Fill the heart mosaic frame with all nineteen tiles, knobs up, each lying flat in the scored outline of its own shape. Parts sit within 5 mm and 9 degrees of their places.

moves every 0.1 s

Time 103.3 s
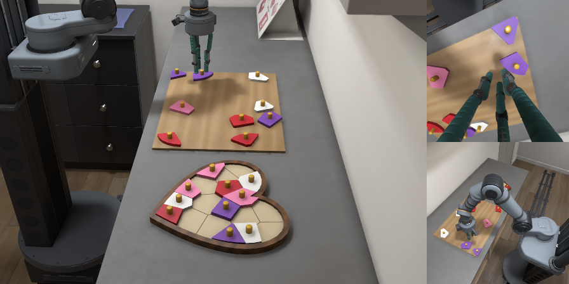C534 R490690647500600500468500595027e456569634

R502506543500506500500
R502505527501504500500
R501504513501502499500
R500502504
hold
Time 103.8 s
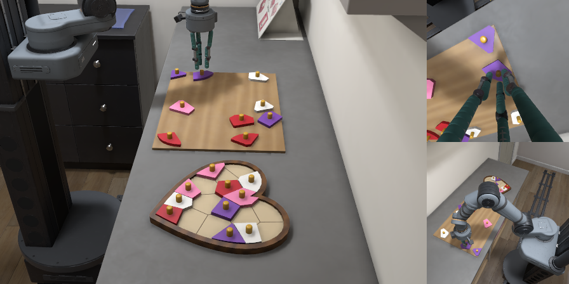C534 R491692658501600500473500596027e456572643

hold
R501505500
R502511500
R502515501501500501500
R501515501501500501481
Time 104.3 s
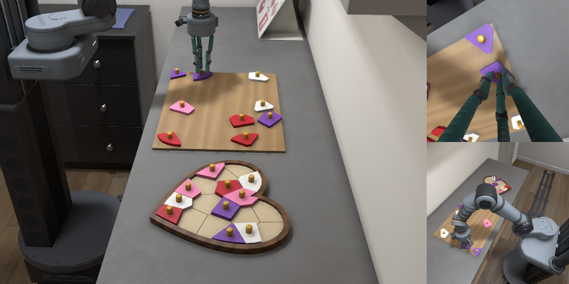C534 R491697658500600501473499596027e459575644

R500510500500499500500
R500505500
hold
hold
hold
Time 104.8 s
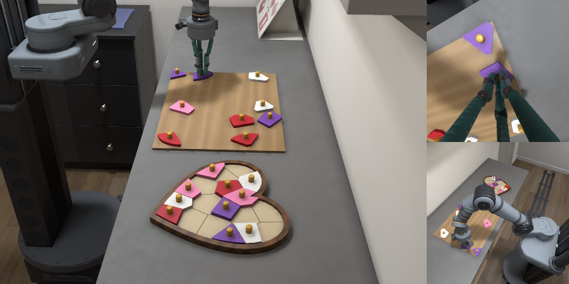C534 R491699658500600501472499596014e460577645

hold
hold
R500495500
R500488499
R502482496500498500500
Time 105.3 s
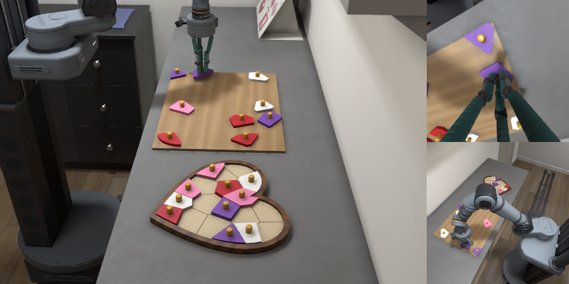C534 R491697658500600501472499596014e459575644

R506479492500495500500
R514480482500488500500
R522484471500481500500
R531489460500473500500
R537493452500467500500
